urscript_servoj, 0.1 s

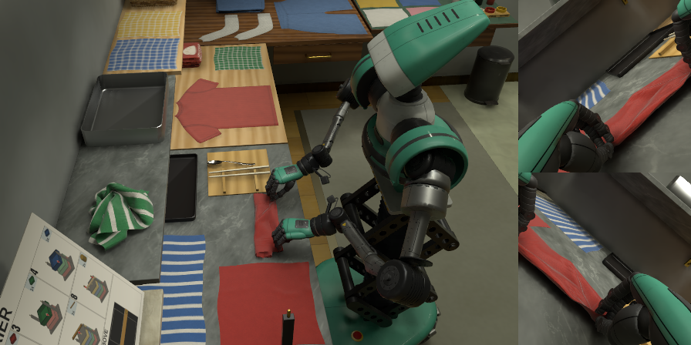R joints 5 53 -54 129 -30 -53 75, 394 -113 31, 39 7 -92, 90 19 40, 0, tips 15 43 123, 21 55 126, 4 52 124, -12 48 122, -27 50 109. L joints 40 56 -90 129 -27 -64 92, 392 90 32, 38 -9 -92, -90 19 -39, 0, tips 16 -44 122, 21 -57 125, 4 -55 124, -13 -53 122, -28 -54 109. Torso joints 287. Base. Camera 544 1078 1210, -6 -75 -66, -100 8 0
servoj([0.0877, 0.9266, -0.9378, 2.2536, -0.5273, -0.9277, 1.3113]) # right
rq_move(255) # right
set_thumb([0.015, 0.043, 0.123]) # right
set_index([0.021, 0.055, 0.126]) # right
set_middle([0.004, 0.052, 0.124]) # right
set_ring([-0.012, 0.048, 0.122]) # right
set_little([-0.027, 0.050, 0.109]) # right
servoj([0.6993, 0.9775, -1.5716, 2.2470, -0.4764, -1.1090, 1.6098]) # left
rq_move(255) # left
set_thumb([0.016, -0.044, 0.122]) # left
set_index([0.021, -0.057, 0.125]) # left
set_middle([0.004, -0.055, 0.124]) # left
set_ring([-0.013, -0.053, 0.122]) # left
set_little([-0.028, -0.054, 0.109]) # left
set_torso([0.287])
set_base([0.000, 0.000, 0.0000])

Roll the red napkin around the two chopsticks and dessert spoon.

servoj([0.1183, 0.9234, -0.9456, 2.2521, -0.4223, -0.9530, 1.2550]) # right
rq_move(254) # right
set_thumb([0.017, 0.053, 0.119]) # right
set_index([0.020, 0.046, 0.123]) # right
set_middle([0.004, 0.051, 0.123]) # right
servoj([0.7186, 0.9699, -1.5637, 2.2497, -0.3643, -1.1119, 1.5599]) # left
rq_move(253) # left
set_thumb([0.016, -0.051, 0.120]) # left
set_index([0.021, -0.051, 0.123]) # left
set_middle([0.004, -0.054, 0.123]) # left
set_little([-0.028, -0.055, 0.109]) # left
